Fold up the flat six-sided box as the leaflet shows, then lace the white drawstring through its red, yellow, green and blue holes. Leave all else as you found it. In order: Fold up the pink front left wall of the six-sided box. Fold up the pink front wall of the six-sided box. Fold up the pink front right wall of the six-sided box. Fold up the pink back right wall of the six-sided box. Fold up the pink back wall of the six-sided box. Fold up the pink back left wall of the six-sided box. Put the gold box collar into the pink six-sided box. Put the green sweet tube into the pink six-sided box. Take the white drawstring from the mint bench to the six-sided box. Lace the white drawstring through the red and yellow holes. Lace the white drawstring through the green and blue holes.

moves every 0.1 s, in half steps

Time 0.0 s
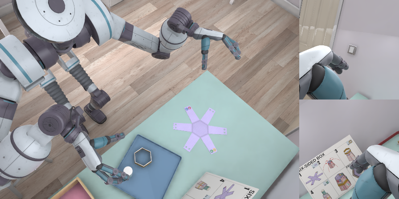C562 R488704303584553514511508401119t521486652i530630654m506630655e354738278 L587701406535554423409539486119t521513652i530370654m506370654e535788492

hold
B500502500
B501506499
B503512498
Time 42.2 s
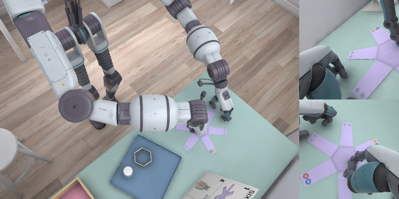C562 R560765360462583540573554458000t544596617i540635650m507550580e446697347 L606778380504600494448507585029t524476633i525408635m508445593e552723514

L496500492
Ri500500499 L493502488
L493502490
Ri500501499 L493502488
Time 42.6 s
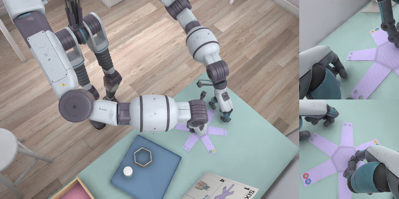C562 R560765360462583540573554457000t544596617i539635650m507550580e446697347 L605778379504600494448507585029t522476633i525408635m508445593e551723513

Ri500501500 L502500502t503500500
Ri501500500
hold
Ri501501500
hold
Ri501501500 Lt500499500
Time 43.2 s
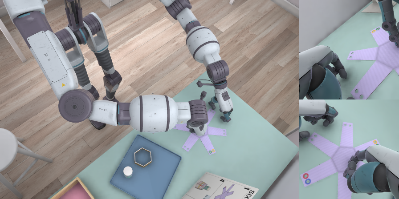C562 R560765359462583540573554457000t544596617i539634650m507550580e446697347 L605777379504600494448507585029t524476633i525408635m508445593e552723513

Ri502503499 L500502498
L498502494500498502500
L498502492
Ri502503499 L498502492t501500500
L496500494
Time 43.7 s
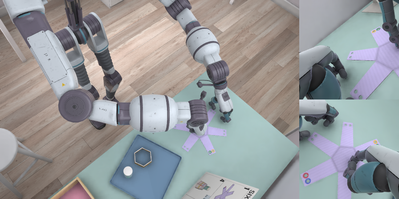C562 R560765360462583540573554457000t544596617i539635650m507550580e446697347 L605777379504600494447507585029t522476634i525408635m508445593e551723512

Ri502504499 L496498496
Ri503504499 L498494496t504500499
Ri503505498 L498490494
L496484492t505500499
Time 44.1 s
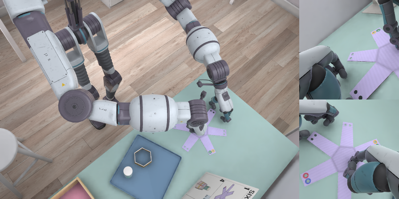C562 R560765360462583540573554457000t544596617i539635651m507550580e446697347 L605776379504600494447507585029t522476633i525408635m508445593e552723512

R500510502 L493480490498498500500
L493482490t506500500
Ri503505497
hold
